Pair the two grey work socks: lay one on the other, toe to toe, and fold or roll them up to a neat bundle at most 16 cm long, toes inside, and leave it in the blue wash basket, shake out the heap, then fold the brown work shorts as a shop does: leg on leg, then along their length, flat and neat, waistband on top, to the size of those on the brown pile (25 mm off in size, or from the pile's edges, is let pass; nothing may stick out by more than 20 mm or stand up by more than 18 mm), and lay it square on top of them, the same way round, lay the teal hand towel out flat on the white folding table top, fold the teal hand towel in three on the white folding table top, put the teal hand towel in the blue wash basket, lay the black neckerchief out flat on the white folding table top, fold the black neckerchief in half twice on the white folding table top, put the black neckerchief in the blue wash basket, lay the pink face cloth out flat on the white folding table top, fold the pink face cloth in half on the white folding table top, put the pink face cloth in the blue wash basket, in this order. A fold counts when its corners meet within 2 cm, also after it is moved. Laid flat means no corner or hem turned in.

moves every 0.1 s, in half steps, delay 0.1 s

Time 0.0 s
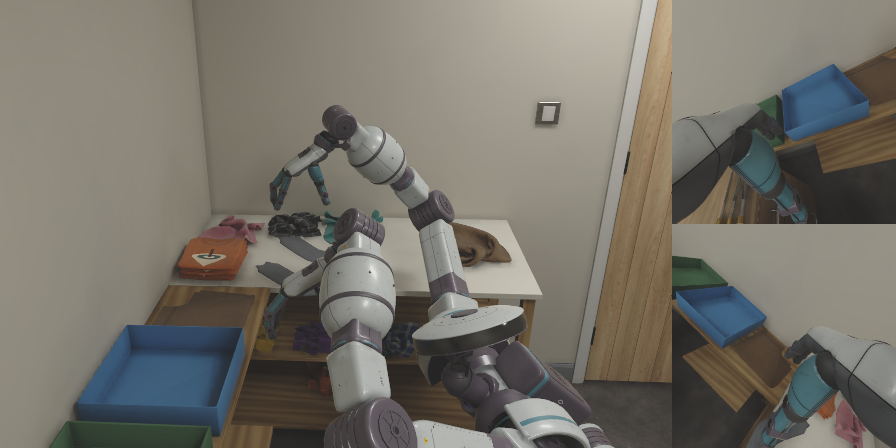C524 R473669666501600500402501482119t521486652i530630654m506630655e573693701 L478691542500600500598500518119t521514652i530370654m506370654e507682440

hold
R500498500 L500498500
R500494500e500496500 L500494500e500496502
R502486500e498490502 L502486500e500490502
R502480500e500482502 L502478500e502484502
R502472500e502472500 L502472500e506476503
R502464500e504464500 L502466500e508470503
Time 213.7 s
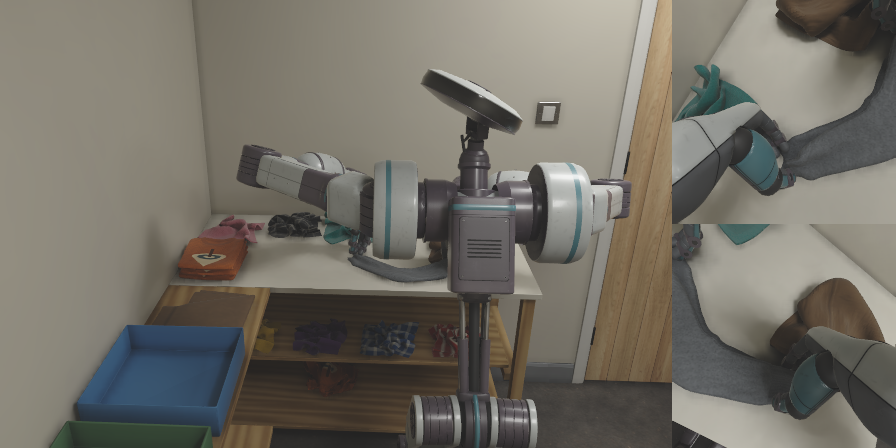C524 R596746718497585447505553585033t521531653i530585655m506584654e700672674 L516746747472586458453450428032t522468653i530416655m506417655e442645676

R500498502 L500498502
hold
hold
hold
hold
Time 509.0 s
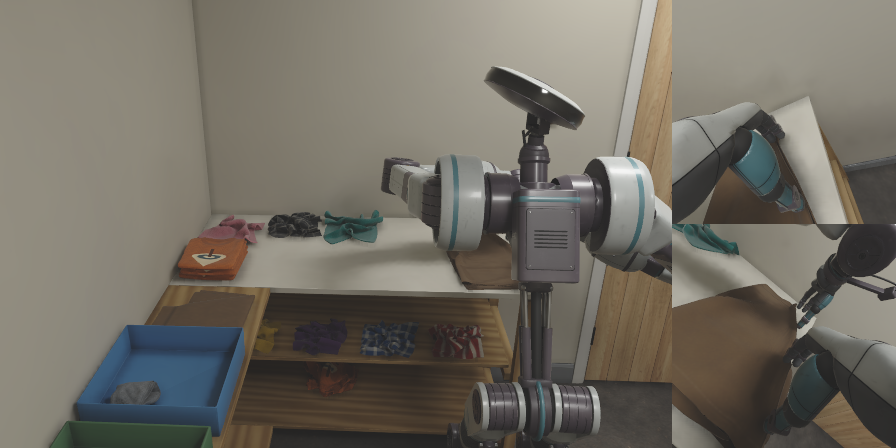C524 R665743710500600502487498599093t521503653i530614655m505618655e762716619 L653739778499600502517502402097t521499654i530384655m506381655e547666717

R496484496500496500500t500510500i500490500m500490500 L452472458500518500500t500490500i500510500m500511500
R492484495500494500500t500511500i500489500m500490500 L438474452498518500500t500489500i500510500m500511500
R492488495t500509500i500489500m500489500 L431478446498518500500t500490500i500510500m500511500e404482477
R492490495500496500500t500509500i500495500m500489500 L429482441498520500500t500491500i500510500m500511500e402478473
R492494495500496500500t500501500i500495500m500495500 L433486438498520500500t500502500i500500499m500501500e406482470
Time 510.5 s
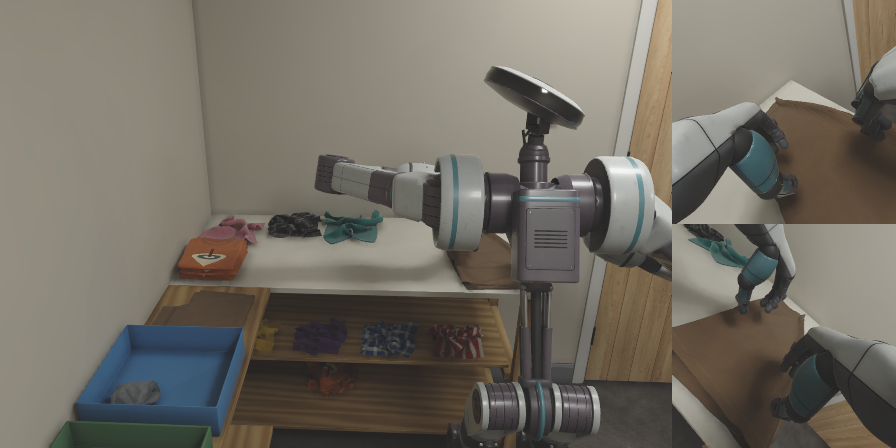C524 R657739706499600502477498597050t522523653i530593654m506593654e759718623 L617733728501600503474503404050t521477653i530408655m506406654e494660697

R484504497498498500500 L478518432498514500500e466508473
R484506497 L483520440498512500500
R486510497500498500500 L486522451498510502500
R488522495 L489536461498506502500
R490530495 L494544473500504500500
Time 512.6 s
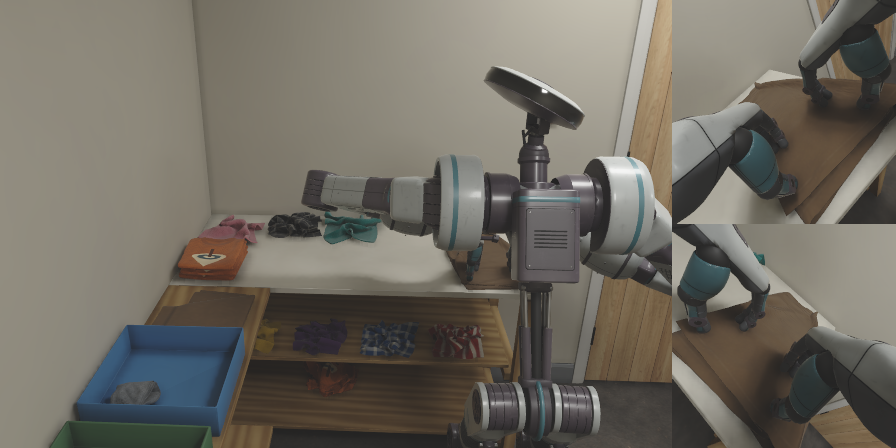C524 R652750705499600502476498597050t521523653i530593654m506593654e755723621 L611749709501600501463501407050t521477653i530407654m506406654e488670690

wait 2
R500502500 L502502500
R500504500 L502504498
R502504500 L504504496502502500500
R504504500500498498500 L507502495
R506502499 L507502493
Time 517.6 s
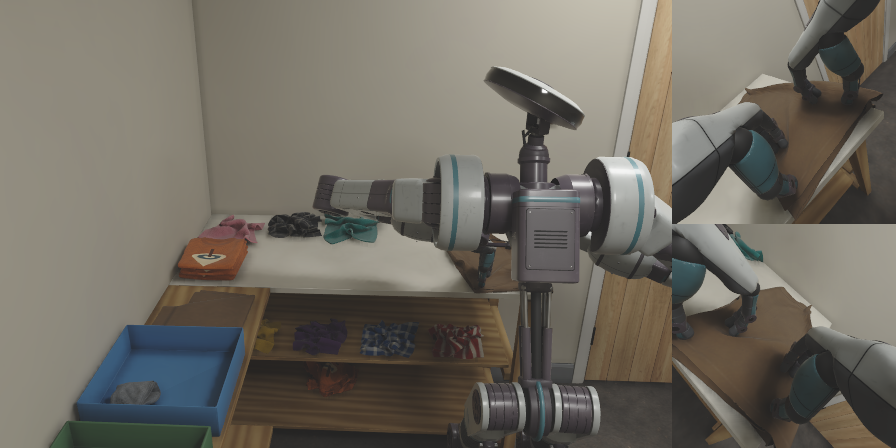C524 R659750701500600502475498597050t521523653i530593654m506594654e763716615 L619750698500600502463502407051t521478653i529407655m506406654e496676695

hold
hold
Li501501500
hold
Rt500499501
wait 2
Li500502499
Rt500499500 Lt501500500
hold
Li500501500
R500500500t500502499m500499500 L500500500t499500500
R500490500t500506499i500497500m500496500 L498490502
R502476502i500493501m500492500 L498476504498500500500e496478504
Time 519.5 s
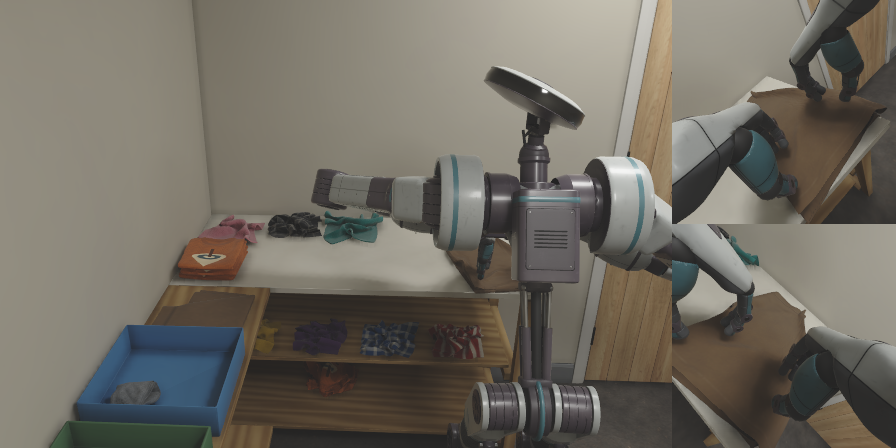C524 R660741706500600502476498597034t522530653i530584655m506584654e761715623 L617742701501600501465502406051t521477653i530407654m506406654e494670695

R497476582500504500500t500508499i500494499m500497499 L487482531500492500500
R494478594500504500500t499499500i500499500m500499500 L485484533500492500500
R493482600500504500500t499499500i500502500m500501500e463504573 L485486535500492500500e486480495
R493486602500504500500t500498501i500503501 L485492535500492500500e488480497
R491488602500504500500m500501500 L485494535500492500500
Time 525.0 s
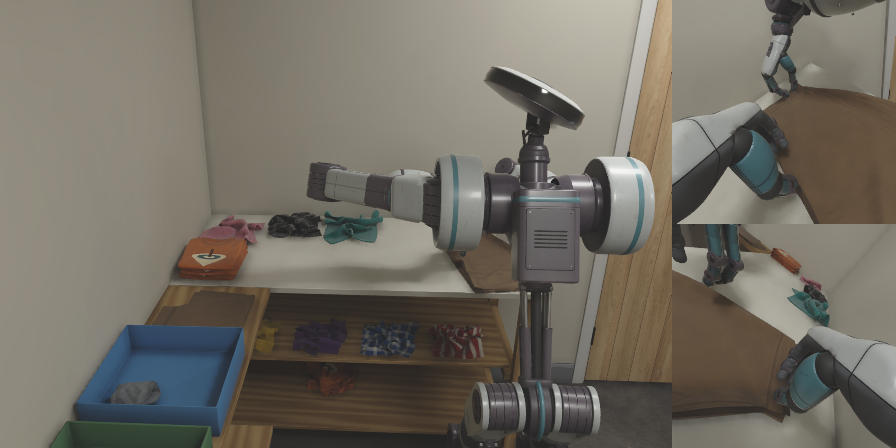C524 R634748795498600500400498503012t522542653i530575655m506574654e700698695 L607738733500600501493501400051t521477653i530407654m506406654e491664694

R514504497
R508502499
hold
Rt499499501
Ri500500499
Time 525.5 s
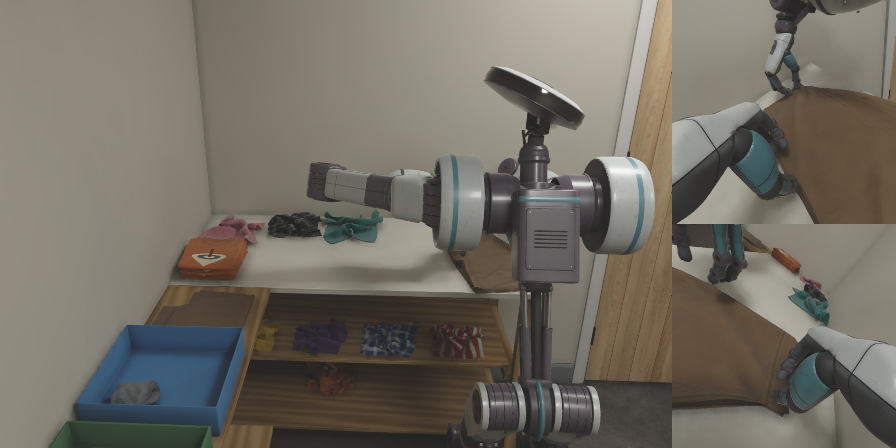C524 R636749795498600500400498503012t521542653i530574655m506574654e701698695 L607738733500600501493501400051t521477653i530407654m506406654e491664694

hold
R500502500
Rt500499500
Ri500499500
R500502500
R500504500
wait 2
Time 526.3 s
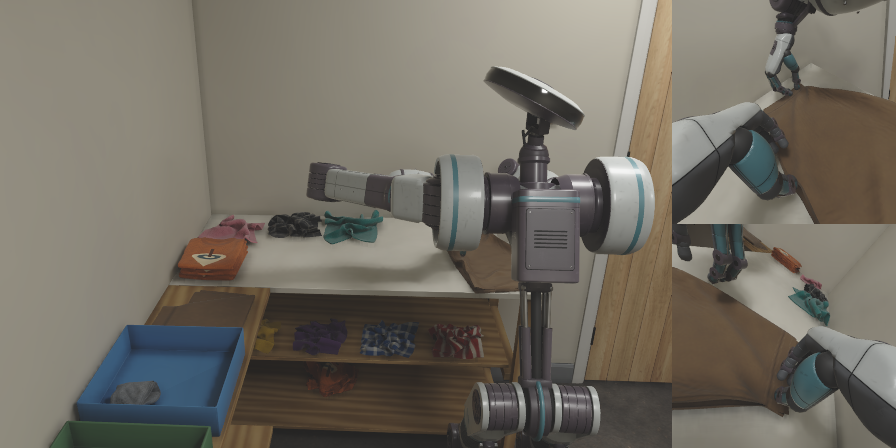C524 R636749795498600500400498503012t521542653i530574654m506574654e701699695 L607738733500600501493501400051t521477653i530407654m506406654e491664694

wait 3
R500504500
hold
hold
Rt500499499i500499500
hold
Ri500499501
Rt500498500
Rt501503500i500498499m500499500
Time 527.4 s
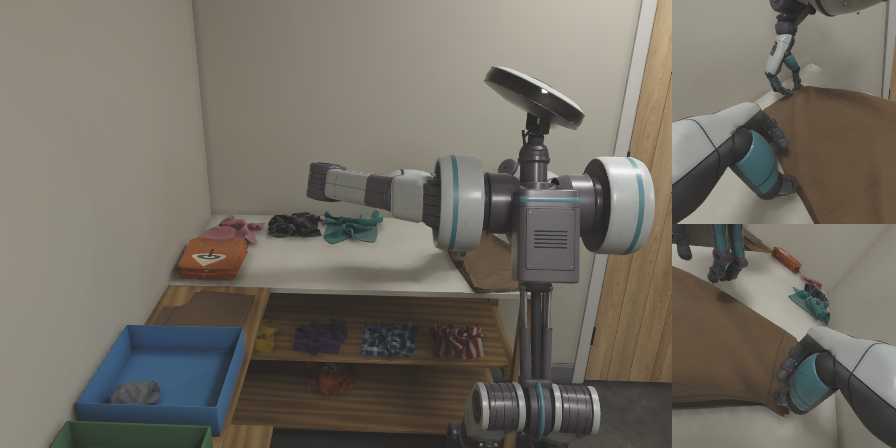C524 R636749795498600500400498503012t521541652i530574655m506574654e701699695 L607738733500600501493501400051t521477653i530407654m506406654e491664694

Rt501508499i500495498m500497499
Rt501509498i500494498m500497499
Rt500506499i500496499
Rt500501500i500498500
Rt500498500i500501500
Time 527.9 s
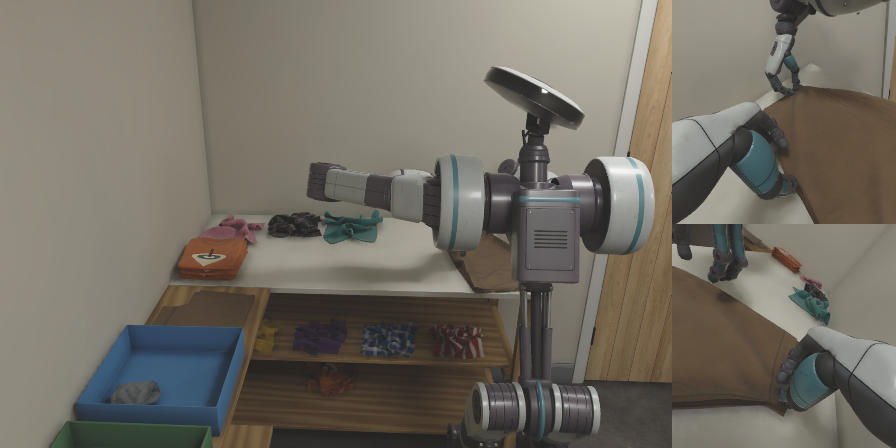C524 R636750795498600500400498503003t522547652i530569653m506571654e701699695 L607738733500600501493501400051t521477653i530407654m506406654e491664694

Rt500497501m500500501
hold
Rt500494501i500506501m500505501
Rt500488501i500512501m500510500
Rt499486501i500513501m500512500
Rt499488501i500511501m500510500
Rt499489501i500509501m500507501
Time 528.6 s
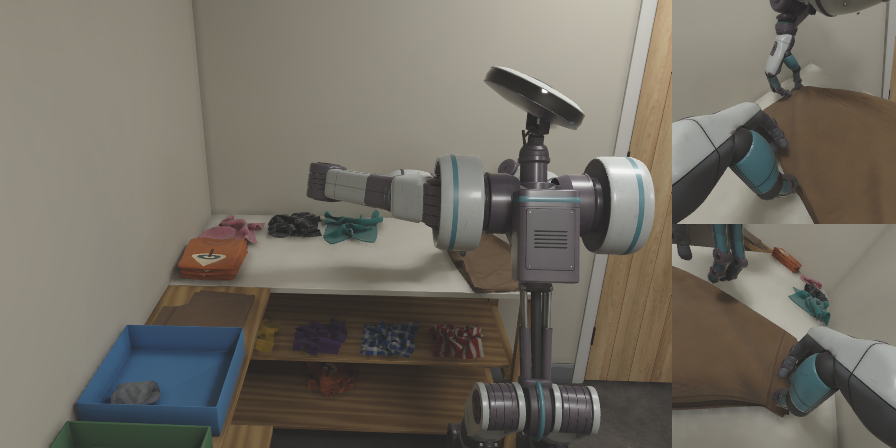C524 R636749795498600500400498503025t521537652i530581654m506583654e701699695 L607738733500600501493501400051t521477653i530407654m506406654e491664694

Rt500490501m500505500
Rt500490501i500506500m500503500
hold
Rm500503500
Rt500505500i500496500m500499500
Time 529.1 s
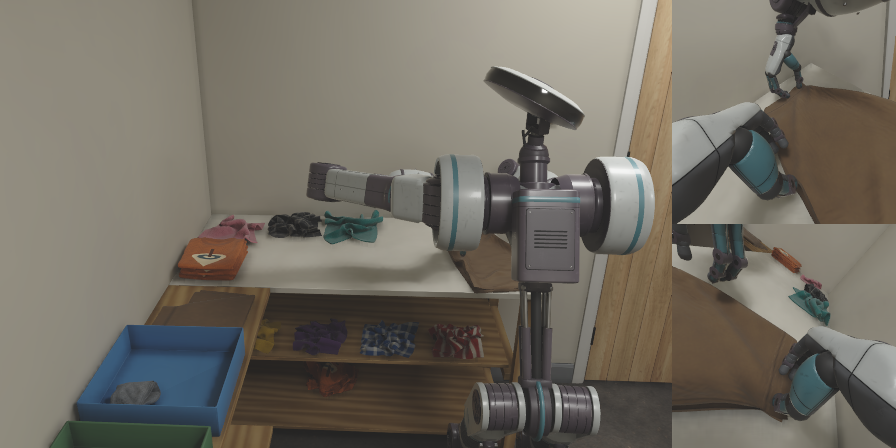C524 R636749795498600500400498503036t522531653i530587654m506588654e701699695 L607738733500600501493501400051t521477653i530407654m506406654e491664694

Rt501516497i500489498m500495499
Rt502526493i500483496m500491498
Rt502523493i500485496m500492498
R500502500t501510497i500493498
Rt499497502i500500501m500499501
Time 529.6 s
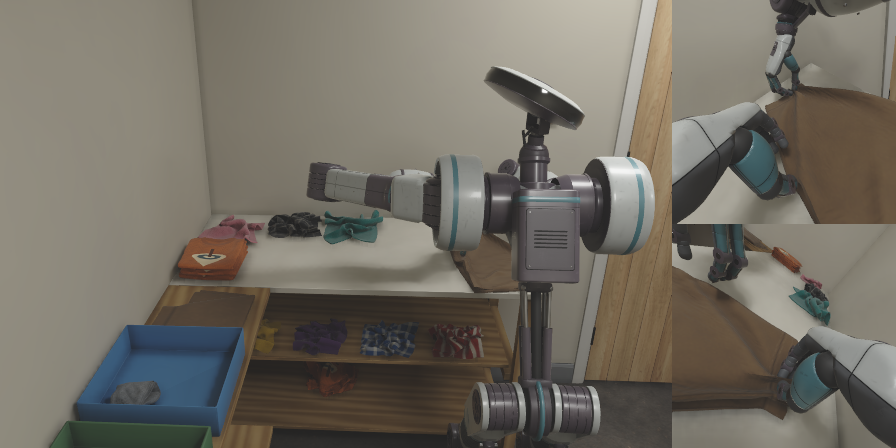C524 R636750795498600500400498503003t523552648i530573652m506579652e701699695 L607738733500600501493501400051t521477653i530407654m506406654e491664694

Rt499494503i500502502m500501502
Rt499492503
hold
Rt499495502i500501501m500499500
Rt499496502i500502501
Rm500500501
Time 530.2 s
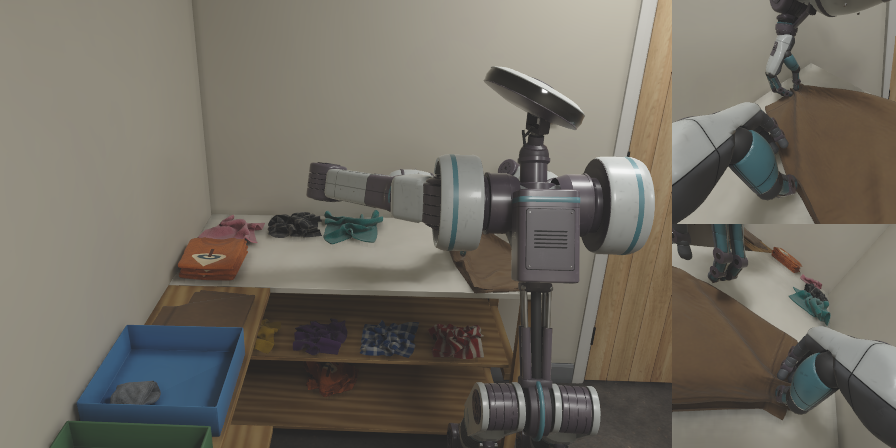C524 R636750795498600500400498503014t522543652i530575654m506579654e701699695 L607738733500600501493501400051t521477653i530407654m506406654e491664694

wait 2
R504502500
Rt500495501i500503501m500502500
R506502501t500488501i500510501m500507500
R506502501t500483501i500514501m500511500
R508502501t500484500i500513500
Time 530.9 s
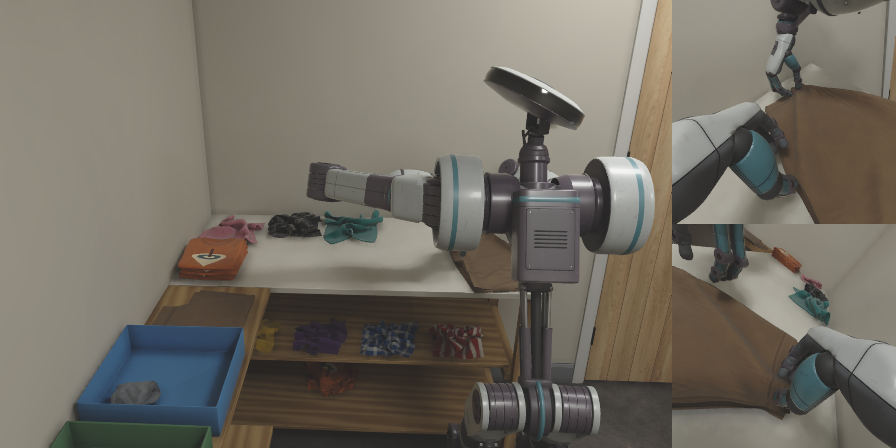C524 R637749795498600500400498503030t522534653i530584655m506586655e702699694 L607738733500600501493501400051t521477653i530407654m506406654e491664694

R506504501t500487500i500509500
R506504501t500489500i500508500m500502500
R506502499t499488501i500508500
R508502499t499488501i500508500
R508502501t499487501i500508501
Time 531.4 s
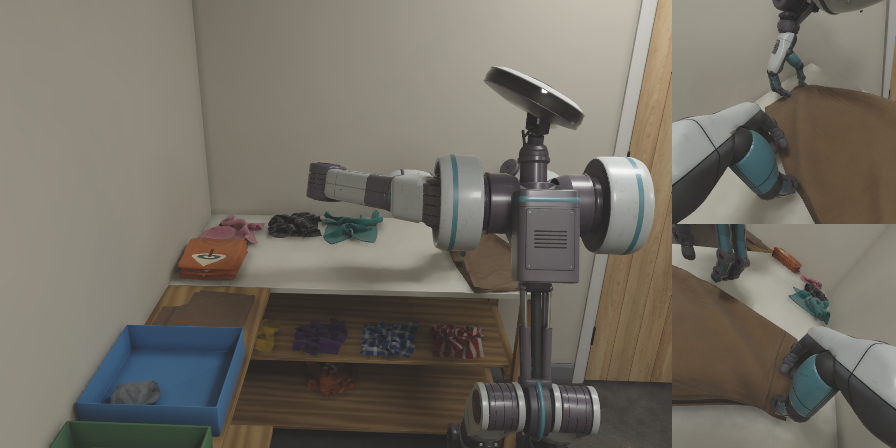C524 R638749795498600500400498503046t522525653i530592654m506591655e702699694 L607738733500600501493501400051t521477653i530407654m506406654e491664694

hold
Rt499491501
hold
Rt499499500i500501500m500499499
R502500500t500502500i500500501m500498499
R502490498500502500500i500501500m500499500
R500476498500504500500t499499500i500501500m500502500
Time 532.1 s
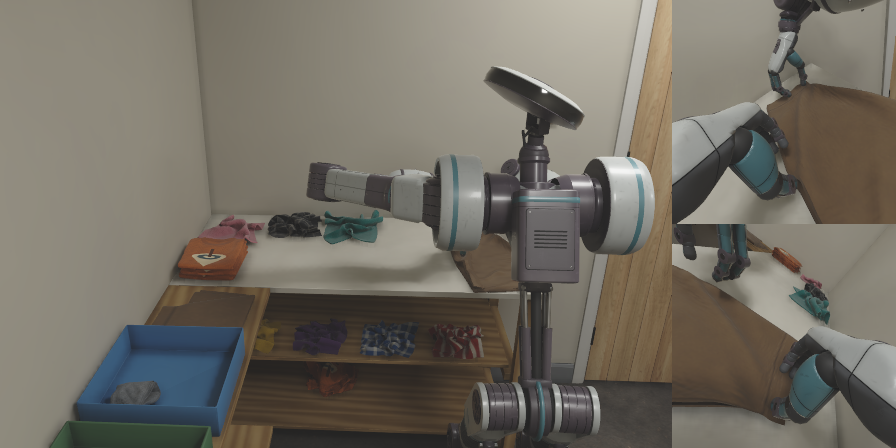C524 R639749795499600500400499503044t522526653i530591655m506590654e703699694 L607738733500600501493501400051t521477653i530407654m506406654e491664694

R500464496500508500500t499497501i500502500m500504501
R501458494500512502500m500503500
R505464488500520502500t500498500
R508470481500528500500 L500500500
R511474471500532500500
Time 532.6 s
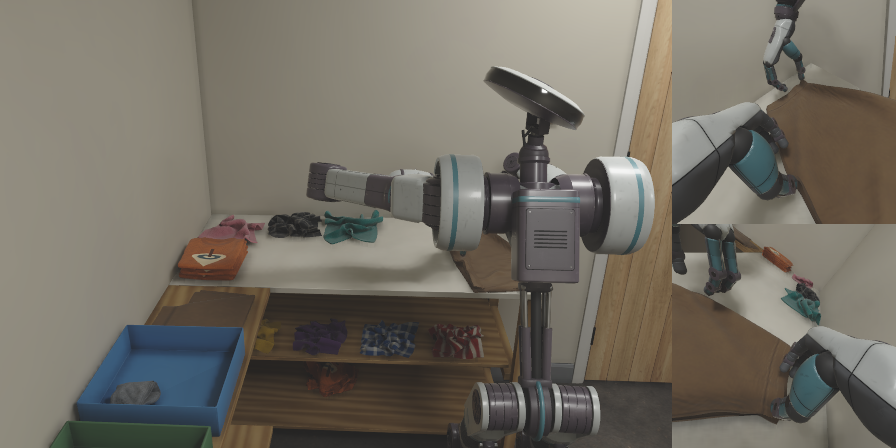C524 R640741793498600500401498515050t521523653i530593655m506593654e711700690 L607738733500600501493501400051t521477653i530407654m506406654e491664694

R515478463500534500500
R518482455500534502500e564520454
R518484451500534502500
R519486447500532502500
R519490445500532502500
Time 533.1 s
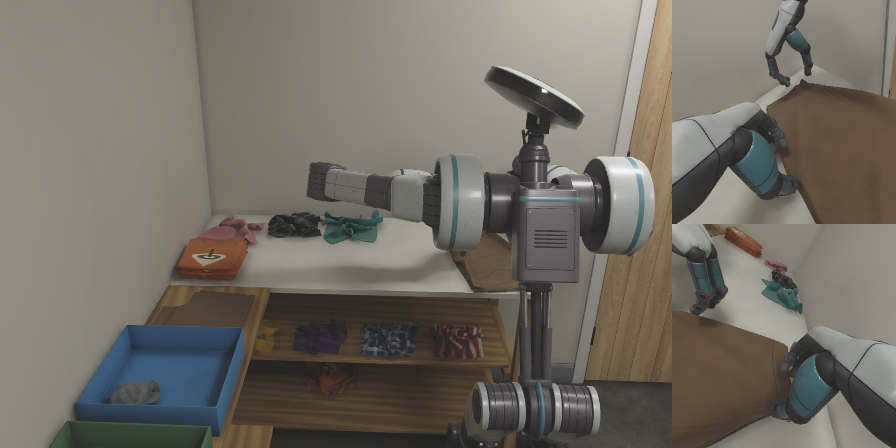C524 R643735782499600501410498544050t521523653i530593655m506593654e726705678 L607738733500600501493501400051t521477653i530407654m506406654e491664694

R519492445500532502500
R517494443500534500500
R517498445500534500500
R517500447500532502500
R517500447498532502500
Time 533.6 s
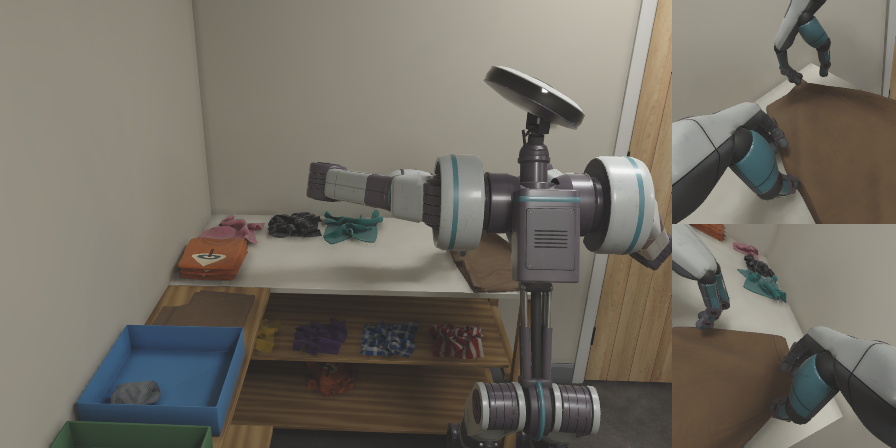C524 R648734768499600502428498569050t521523653i530593655m506593654e738710665 L607738733500600501493501400051t521477653i530407654m506406654e491664694

R515502445498532500500
R515502443500534500500e530512456
R515504439500534500500e530512456
R515504439500532500500
R516506437498532500500
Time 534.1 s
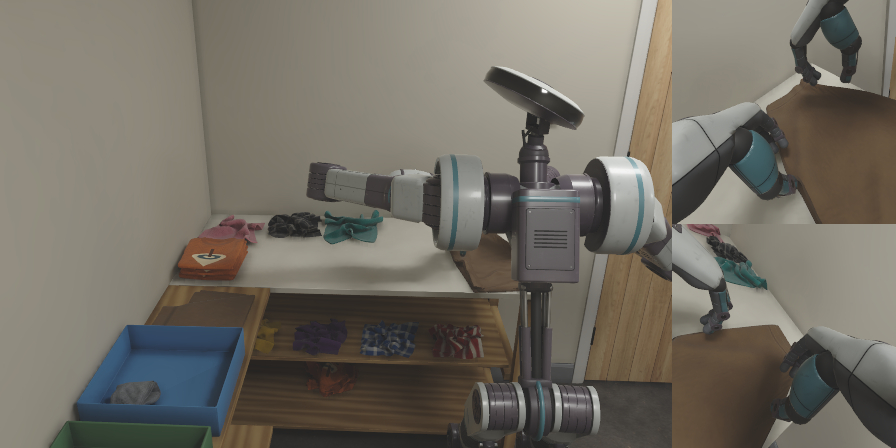C524 R652734753499600502451497587050t521523653i530593655m506593654e746714653 L607738733500600501493501400051t521477653i530407654m506406654e491664694

R516508437498532500500
R516510435500532500500
R513510439500530500500
R511510447500526500500
R510510461498520498500
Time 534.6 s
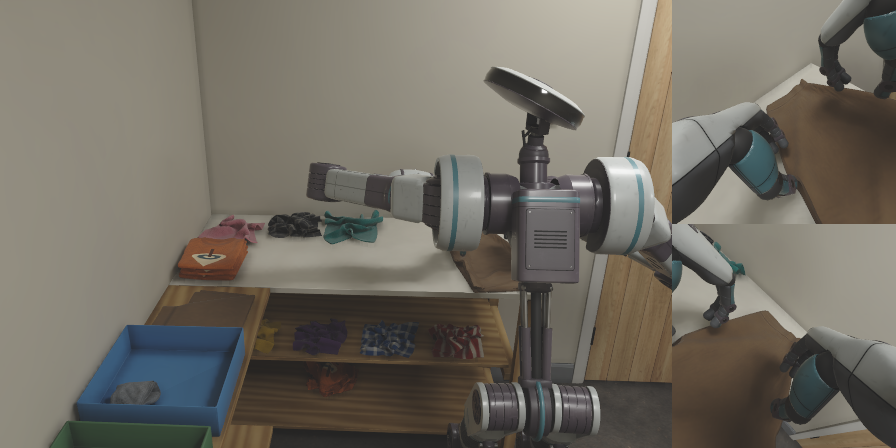C524 R656736737498600503478497597050t521523653i530593655m506593654e749719642 L607738733500600501493501400051t521477653i530407654m506406654e491664694

R506508472498514498500
R503504486
hold
hold
hold
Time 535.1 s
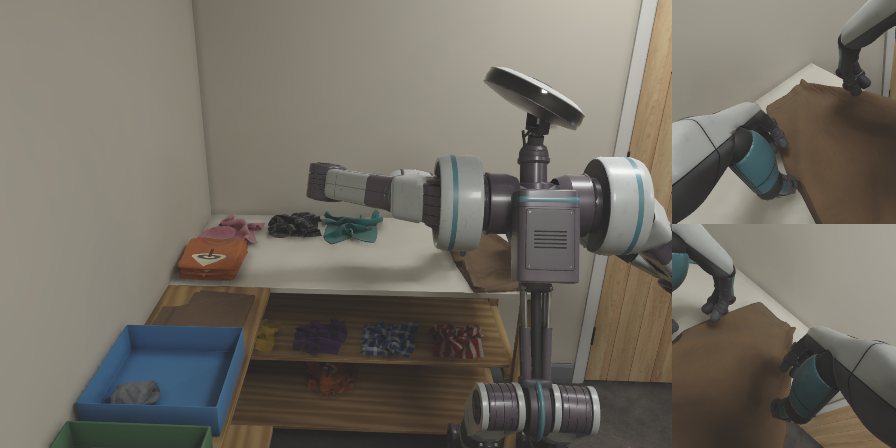C524 R657737732499600503486497599050t521523653i530593655m506593654e749720640 L607738733500600501493501400051t521477653i530407654m506406654e491664694

R500504500t500496500i500503500m500504500 L500504500t500504500i500496500m500496500
R500508500500502500500t500495500i500505500m500505500 L502508500t500505500i500495500m500495500
R502514498 L502512500500502500500
R504518498 L504516502e504502502
R504524500500502500500 L504520502502504500500e504506500
R504526500 L506522503e504508500
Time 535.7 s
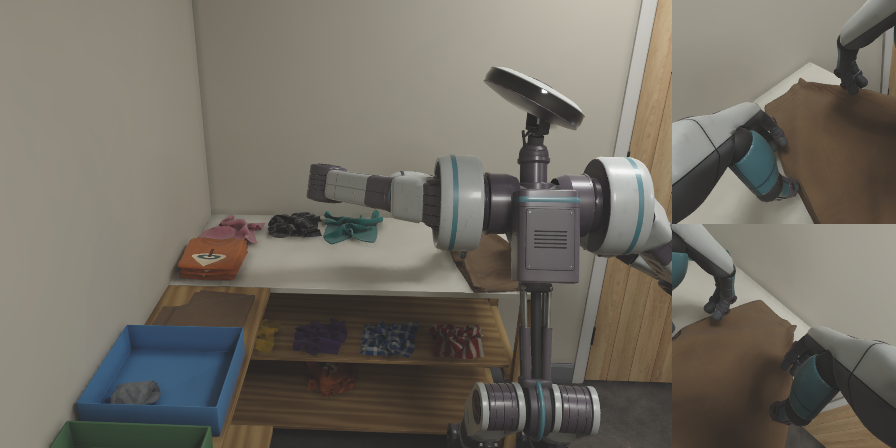C524 R658740732500600503487497599059t521518653i530598655m506598654e749721638 L607741733500600501492501400060t521482653i530402654m506401654e492665694

R504528498500502500500 L506526501500504500500e504510500
R506526499 L506524501500504500500
R504524498500502500500 L504524500500504500500
R502522498 L504520502502504498500
R502516500 L504514502
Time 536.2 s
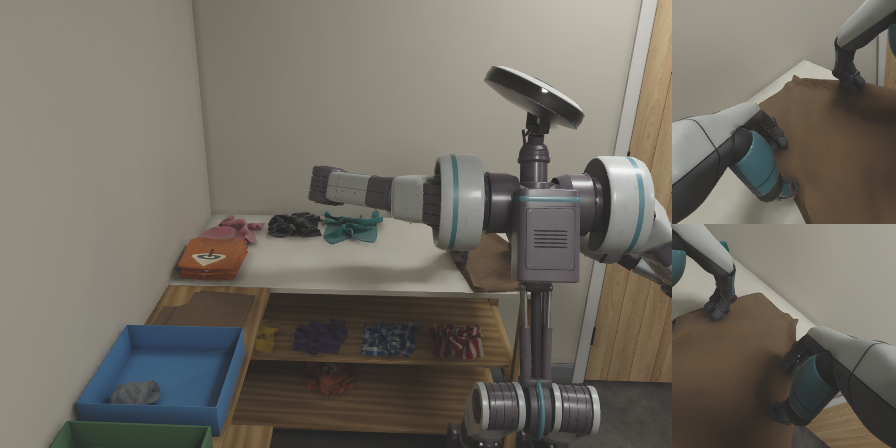C524 R659747732499600502489497599060t521518653i530598655m506598654e750723634 L609747734500600502488502401060t521482653i530402654m506401654e492668694

R502510500 L502508500500502500500
R502504500500502500500 L502504500
hold
hold
hold
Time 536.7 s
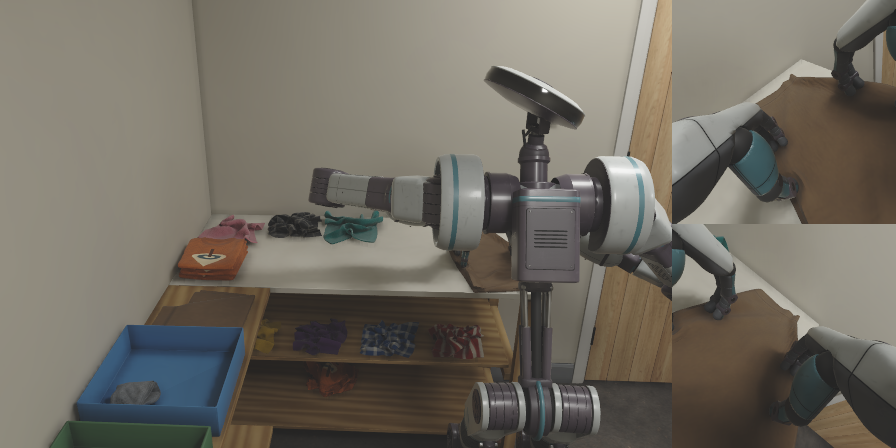C524 R659749732499600502490498599060t521518653i530598655m506598654e749723633 L609748734500600502487502401060t521482653i530402654m506401654e493669694

R500502500 L500502500
R500506500 L500504500
R500508500 L500508500
R500508500 L500508500
R500508500 L500508500
R500508500 L500508500
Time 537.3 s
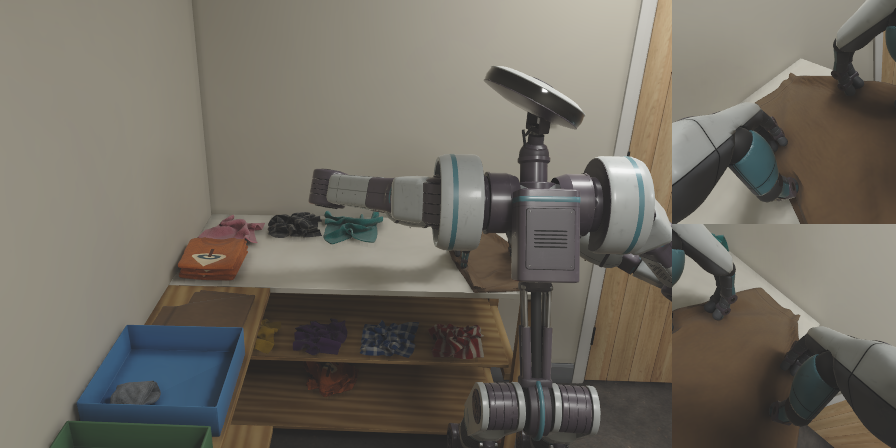C524 R659750732499600502490498599060t521518653i530598655m506598654e749724633 L609750734500600502487502401060t521482653i530402654m506401654e493670694

R500508500 L500508500t501500500
hold
Lt501501500m500501500
Rt501499501
Lm500501501
Lt502501501i500500501
hold
Rt501503500i500496500m500497500 Lt501497500i500503500m500503500
Rt501505500i500495500m500495500 Lt501495500i500506500m500506500
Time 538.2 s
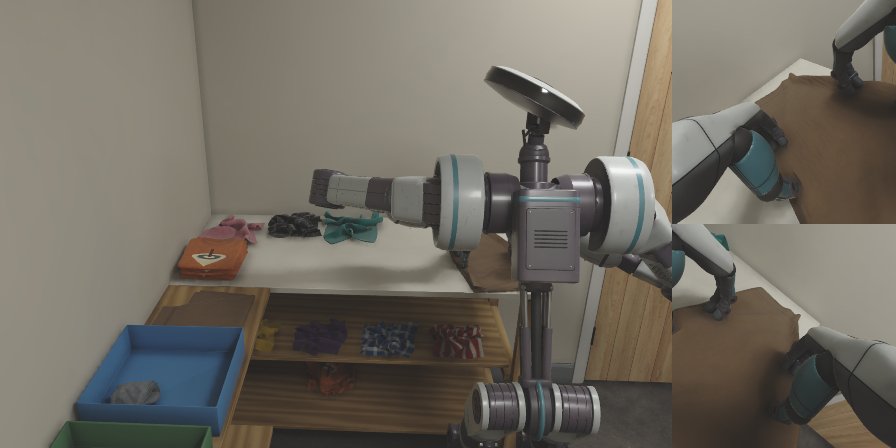C524 R659750731500600502490498599059t521518654i530598655m506598654e749724633 L609750734500600502487502401060t521482653i530402655m506402655e493670694

Ri500495500
Ri500495500m500495500 Lt501495500i500506500m500506500
Rt501505500i500495500m500495500 Li500506500m500506500
Ri500495500m500495500 Lt500495500i500506500m500506500
Rt501506500i500494500m500495500 Li500507500m500506500
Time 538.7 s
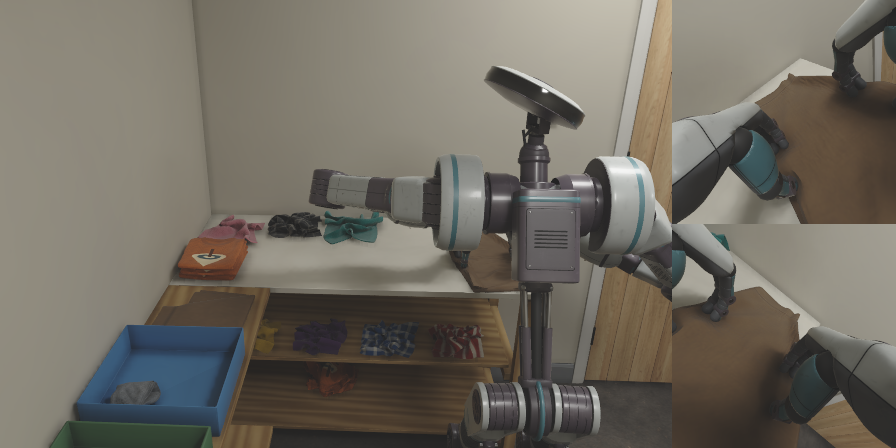C524 R659750731500600502490498599050t521520654i530590655m506591654e749724633 L609750734500600502487502401049t521479653i530410655m506409655e493670694

Ri500494500m500495500 Lt500495500i500507500m500506500
Rt501507500i500494500m500495500 Lt500494500i500507500m500506500
Ri500494500m500495500 L498510502t501494499i500508499m500506499
Rt501507499i500494500m500495500 Lt501493499i500508499m500506499
Rt500508499i500494500m500495500 L498508502t500493500i500507500m500506500
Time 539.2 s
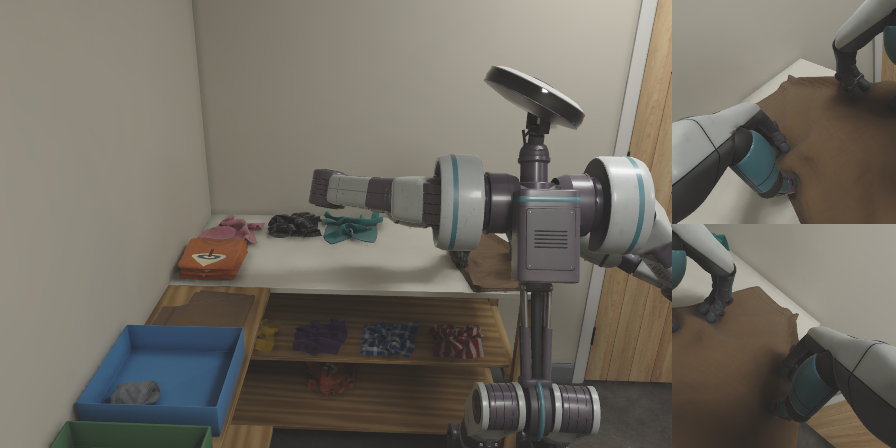C524 R659750731499600502490498599038t521524654i530582655m506584654e749724633 L609750734500600502487502401036t521475653i530420655m506417655e493670694

Ri500493500m500495500 Li500506500m500505500
Rt500506500i500493500m500495500 Lt500495500i500507500m500505500
Rt501506500i500493499m500495500 Lt500493499i500508499m500506499
Rt501506500i500492499m500495500 Lt500492500i500508499m500506500
Rt501507500i500493500m500495500 Lt500493500i500508499m500505500
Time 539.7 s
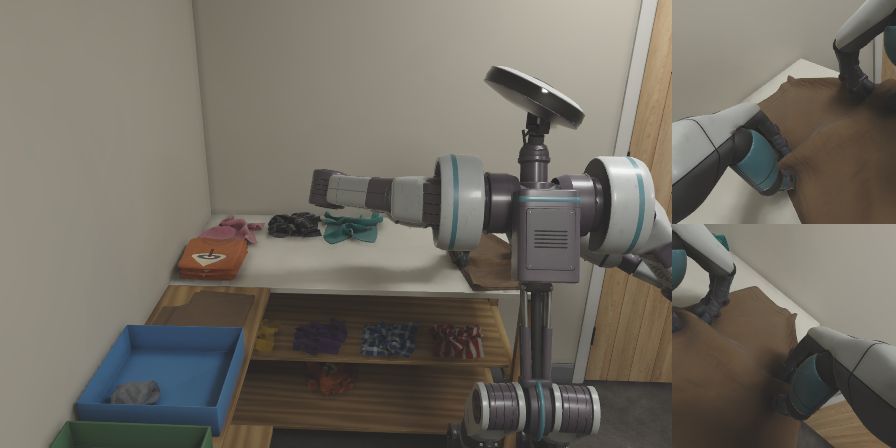C524 R659750731499600502490498599024t521530654i530573655m506576655e749724633 L609750734500600502487502401022t521469653i530428655m506425654e493670694

Rt501504500i500494500m500494500 Lt500493500i500507500m500505500
Rt500502499i500493499m500494499 Lt500498499i500507499m500506499
Ri500492498m500494499 Li500507498m500506499
Ri500493499m500494500 Lm500506499
Rm500495500 Li500504499m500505500
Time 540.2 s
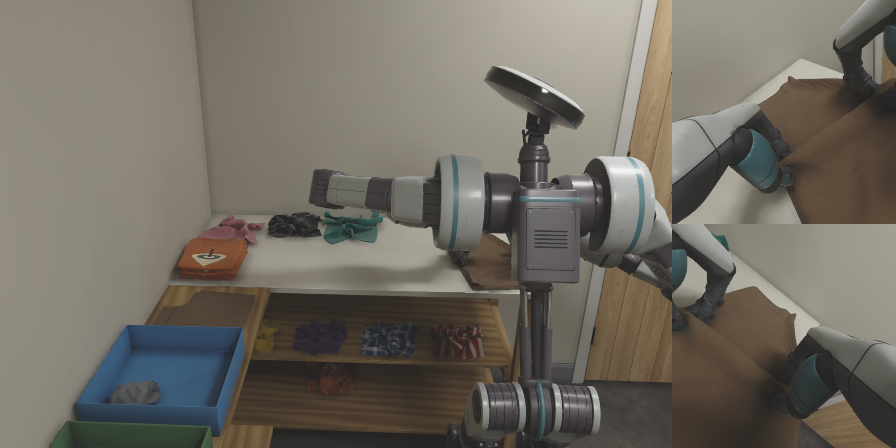C524 R659750732499600502490498599015t521531653i530564655m506569655e749724633 L609750734500600502487502401012t521467653i530437655m506432654e493670694

Rm500494500 Lm500505500
Rm500494499 Lm500506500
Rt501509499i500495498m500497498 Lt501490498i499504498m500503498
Rt502522495i499487495m501494496 Lt502477494i499512495m501506496
Rt503533490i498480491m501491495 Lt503466489i499518491m501509494
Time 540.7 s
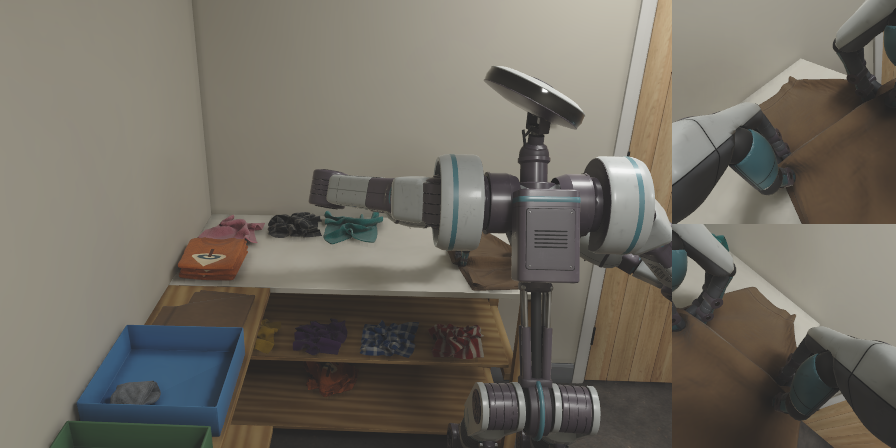C524 R659750732499600503490497599009t521532653i530560654m506564654e749724633 L609750734500600502487502401008t522466653i530440654m506436655e493670694

Rt503534489i498479490m501490495 Lt503466488i499520491m501510495
R502510500t503532489m501489495 L498508502
Rt503533488 Lt503467488m500509496
Rt503533488m500488494 Lt503466487i499520490m500510495
Rm500487494 L498510502t503465487
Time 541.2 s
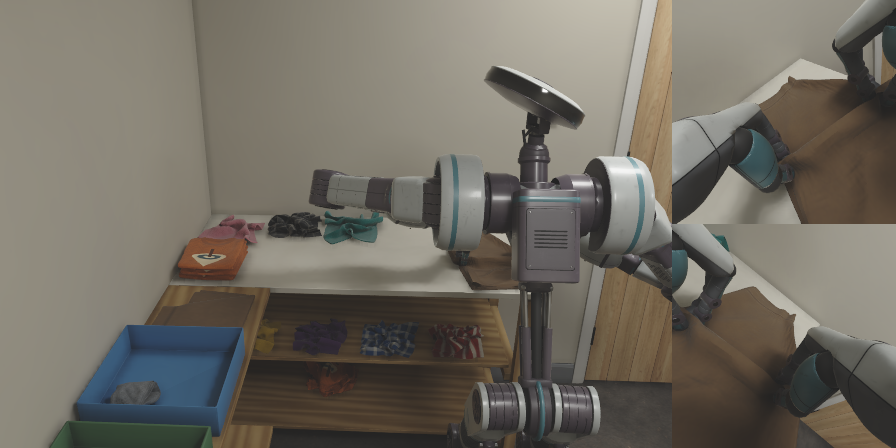C524 R659750731499600503490497599004t522537653i530559654m507564654e749724633 L609750734501600502487502401003t522463653i529441654m506439653e493670694

R502508502t503534488 Lm501510495
L498508502
R502510500m502487494
hold
Lt503464487m502510495
hold
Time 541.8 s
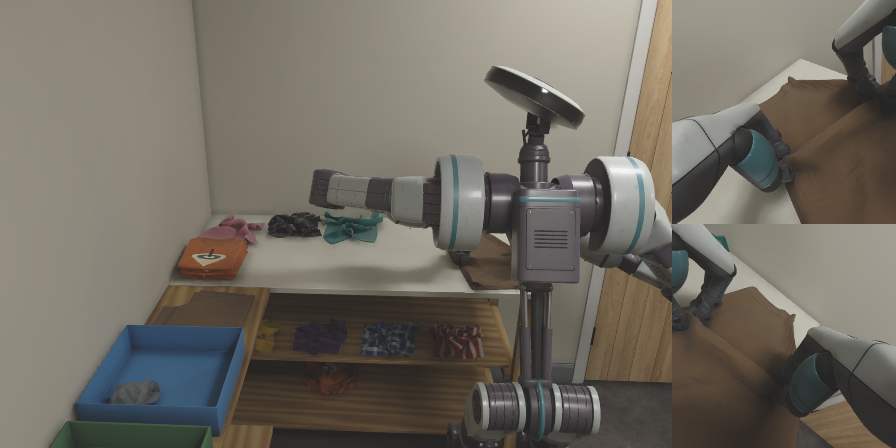C524 R659750731499600503490497599003t522537653i530559654m507563655e749724633 L610750734501600502487502401002t522462653i531441654m505440653e493670694

hold
R502508502
hold
R502510500
hold
L498508502
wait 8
R502500502 L500500502
R502492500 L498492502
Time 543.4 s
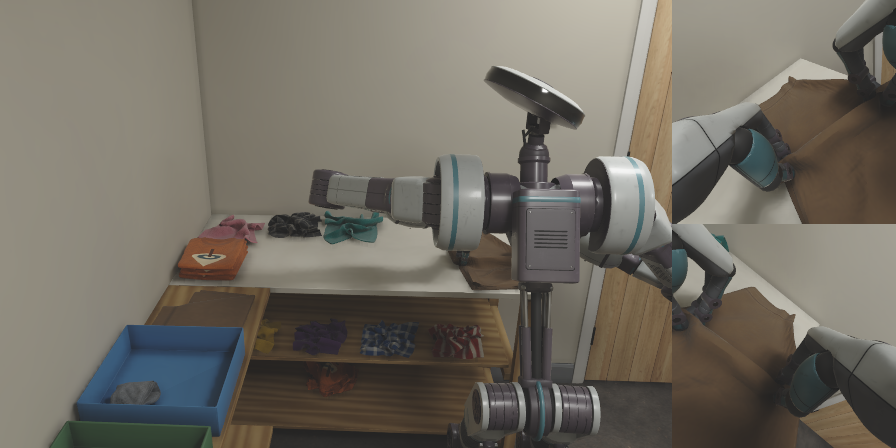C524 R659750731500600503490497599003t522537653i530559654m507563655e749724633 L609750734500600502487502401002t523462653i531440654m508439654e493670694

R502478500 L498478502502502500500
R502464500500500498500t503534488 L498464502
R500450500 L498452500
R500444500 L498448500502502500500m499510495e494468503
R502442500502502500500 L498444500
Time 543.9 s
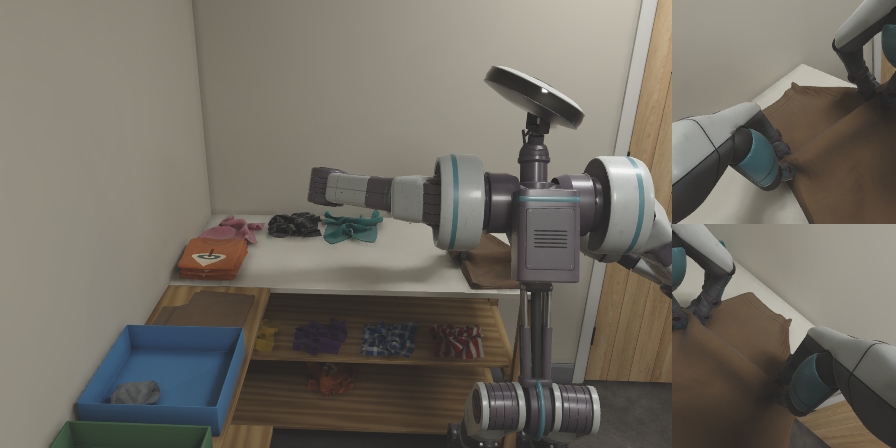C524 R659742731500600503490497599003t522537653i530559654m507563656e749722637 L609742734501600503486503401001t523461653i531440654m508440654e491666693

R502442502504502500500 L498444500502502502500
R500444500504500498500t503534487 L498442502504500500500t503465487
R498442500504500498500e502480524 L498444500506500501500e494470499
R498442502504500498500e502480524 L496444502506500501500e494468499
R500442502504500500500e502482524 L498444502504500500500e494468499
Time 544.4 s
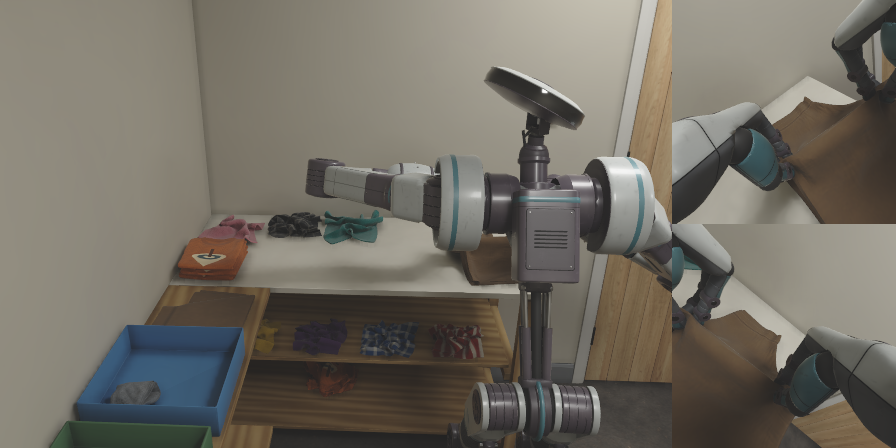C524 R659727732501600507490494599003t522538653i530559654m507563656e749718643 L609727734500600507485507401001t523461653i531439654m505441654e489658694

R498446502504500500500e500486526 L498444502504500500500e494472499
R498444502506500499500 L498444502506500501500e494472499
R498442502506500499500 L498442504506500501500
R498442502504500500500 L496444502504502500500
R496444502504500500500 L496444502504502500500t503465486
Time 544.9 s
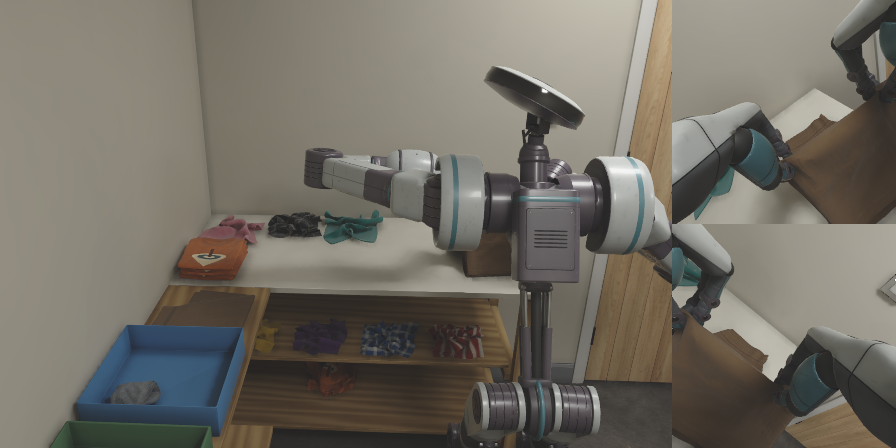C524 R659712733501599511491489599003t522538653i530559654m507563656e749714649 L608712735501599512485512402001t523461653i531439654m505441654e488651693

R496442502504500498500 L496444502506500501500e494470497
R496444502506500499500 L496442504506500501500e494468497
R498442502 L496444502504500500500e496468498
R496444500504502500500 L496444502504500500500e490472495
R496442500506502501500 L496442502506502501500e491472493
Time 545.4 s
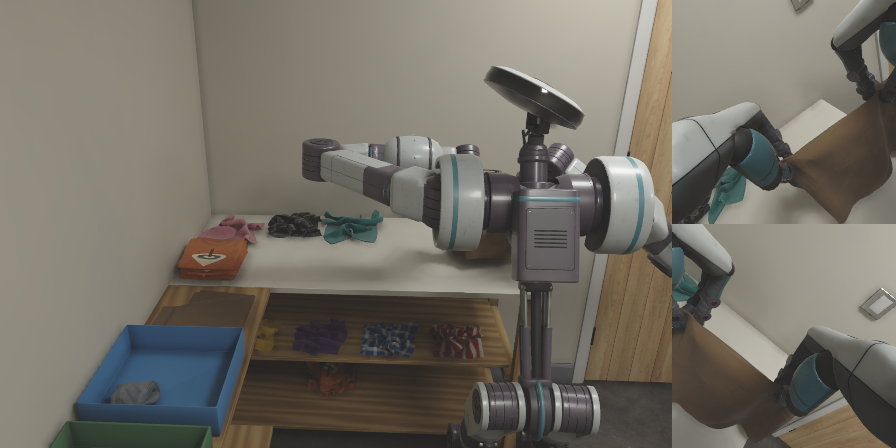C524 R658697733501599515491485598003t522538653i530559654m507563656e746709658 L607697736501599516485516403001t523461653i531439654m505441654e487644692

R496442502506500499500 L494442501506502501500e493472493
R496444500504500498500 L494446501504500500500e494474495
R494442501504500498500 L494444503504500498500e491472491
R494442501506500501500 L494442503506500499500
R494442501506500501500 L492442501506502501500
